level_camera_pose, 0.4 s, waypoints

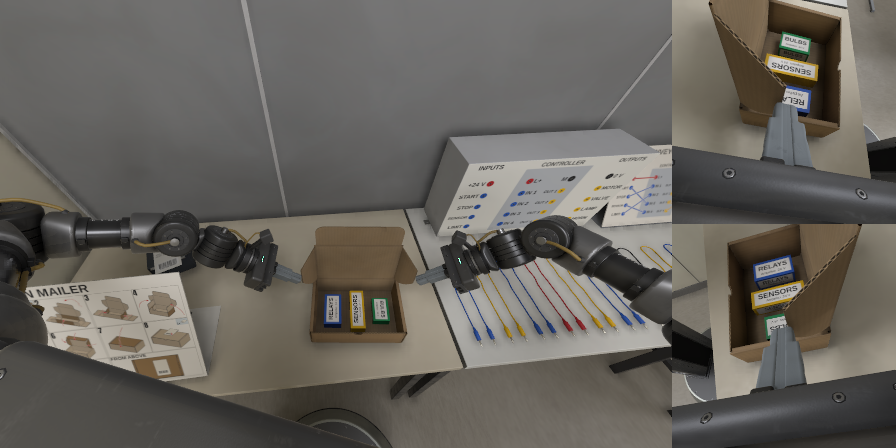R 221 588 338, -77 64 1, 1 0 100, 0. L -104 587 341, 77 64 0, -1 1 -100, 0. Base. Camera 1543, 0 74 67, 100 0 0
R555647334423564501501500600000 L474647335577564500499501400000 B500500500

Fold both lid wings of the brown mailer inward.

R561647342423564500501500600030 L469647343577564500499501400030
